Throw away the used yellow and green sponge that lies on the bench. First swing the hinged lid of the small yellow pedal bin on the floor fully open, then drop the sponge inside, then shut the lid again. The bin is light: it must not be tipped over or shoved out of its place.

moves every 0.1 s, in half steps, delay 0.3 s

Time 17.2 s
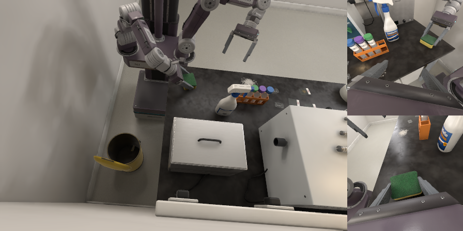C564 R535699395567573512517500401079e460642444 L592678423465568435425522563110e552632471

R440436479501526495500
R411454470502528496500
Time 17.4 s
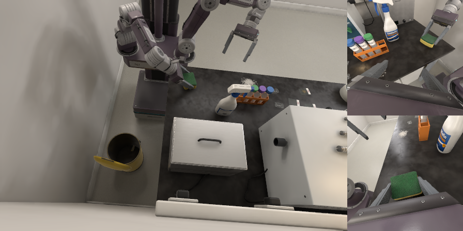C564 R535696395568573511516500401078e460642444 L592679423465568435425521563110e552632471

R396478463503526498500
R393500462503526501500
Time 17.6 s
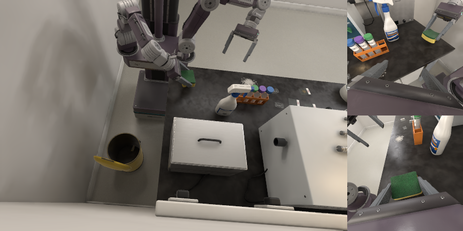C564 R532689394569572505507501400078e457640446 L592679423465568435425521563110e552632471

R395520461503526501497
R398536462503526501500
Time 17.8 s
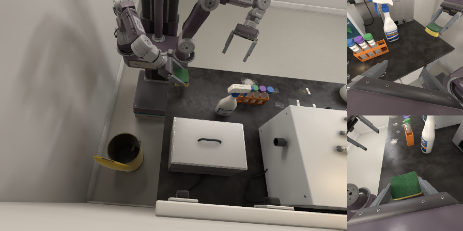C564 R522685390571571499496502400078e453637450 L592678423465568435425522563110e552632471

R404552460504524502500
R410564459504524502500
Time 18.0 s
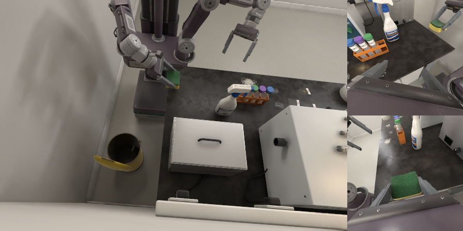C564 R511686386570571493487503401078e449636452 L592678423465568435425521563110e552632471

R417574460503524501500
R423582461503524501500
